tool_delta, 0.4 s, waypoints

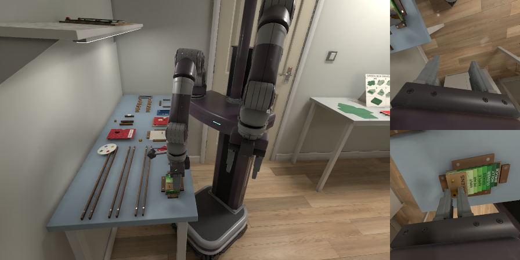R -40 540 559, 0 100 1, -15 -1 99, 14. L 158 366 446, -1 100 -1, 95 1 -32, 62. Base. Camera 586, 3 48 88, 100 -6 0

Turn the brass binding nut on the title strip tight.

R500500500500500515495 B500500500
